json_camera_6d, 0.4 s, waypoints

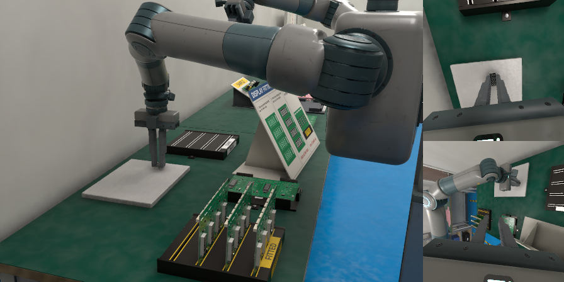R 40 -265 1316, -32 86 -39, 31 48 82, 30. L -166 68 1370, -1 95 31, 96 9 -25, 15. Base. Camera 516, 1 -95 -30
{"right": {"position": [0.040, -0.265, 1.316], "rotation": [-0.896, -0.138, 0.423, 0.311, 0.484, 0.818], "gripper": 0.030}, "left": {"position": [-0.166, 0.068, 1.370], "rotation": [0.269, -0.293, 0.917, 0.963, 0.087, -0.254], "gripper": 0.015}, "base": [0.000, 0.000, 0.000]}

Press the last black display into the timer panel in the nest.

{"right": {"position": [0.040, -0.265, 1.316], "rotation": [-0.901, -0.135, 0.413, 0.305, 0.481, 0.822], "gripper": 0.030}, "left": {"position": [-0.155, 0.042, 1.352], "rotation": [0.459, -0.260, 0.849, 0.888, 0.146, -0.435], "gripper": 0.000}, "base": [0.000, 0.000, 0.000]}
